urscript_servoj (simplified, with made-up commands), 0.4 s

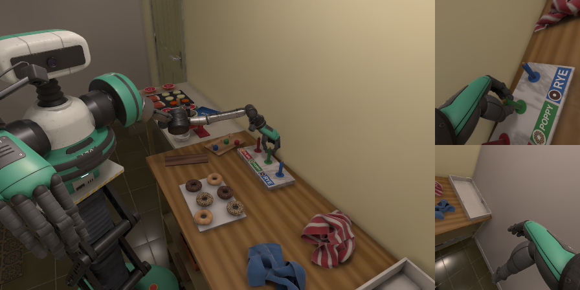R joints -5 132 36 100 117 -71 33, 446 -262 538, 0 0 -100, 100 0 0, 96, tips 15 -12 123, 21 106 124, 4 106 125, -13 107 122, -28 104 102. L joints 13 48 27 63 45 -64 -20, 427 687 93, -1 2 -100, -94 -34 1, 7, tips 15 -36 124, 24 -58 125, 5 -59 124, -10 -40 59, -21 -40 54. Torso joints 372. Base. Camera 785 -367 841, -44 71 -55, 85 53 0
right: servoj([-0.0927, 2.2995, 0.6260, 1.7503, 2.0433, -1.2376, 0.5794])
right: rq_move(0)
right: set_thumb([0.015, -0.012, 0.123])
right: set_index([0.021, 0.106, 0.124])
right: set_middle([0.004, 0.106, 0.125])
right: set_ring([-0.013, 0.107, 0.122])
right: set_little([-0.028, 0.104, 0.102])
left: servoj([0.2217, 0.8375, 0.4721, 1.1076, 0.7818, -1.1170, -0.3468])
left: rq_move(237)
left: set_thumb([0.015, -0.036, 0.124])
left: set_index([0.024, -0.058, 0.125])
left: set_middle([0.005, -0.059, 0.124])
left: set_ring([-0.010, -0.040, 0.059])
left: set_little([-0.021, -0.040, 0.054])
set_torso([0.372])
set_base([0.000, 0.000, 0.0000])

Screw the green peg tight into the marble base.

left: servoj([0.4971, 0.9330, 0.3421, 0.7152, 1.0854, -1.2502, -1.0560])
left: rq_move(255)
left: set_thumb([0.017, -0.053, 0.118])
left: set_index([0.023, -0.052, 0.122])
left: set_middle([0.005, -0.052, 0.121])
left: set_ring([-0.010, -0.041, 0.057])
left: set_little([-0.021, -0.041, 0.052])
set_base([0.000, 0.000, 0.0002])
